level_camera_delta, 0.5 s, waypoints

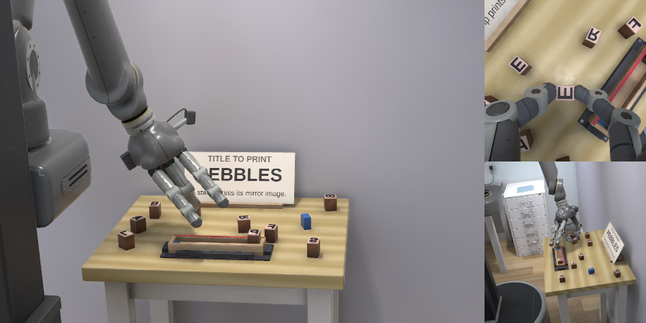R -125 518 1487, 42 90 15, 43 -5 -90, 19, tips 0 -23 176, 30 126 155, 0 20 178, -30 126 155. Camera 587, -1 29 96, 100 3 0

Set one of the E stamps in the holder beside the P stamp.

R520480480495452506485t500507498i500500500m500489496r500500500
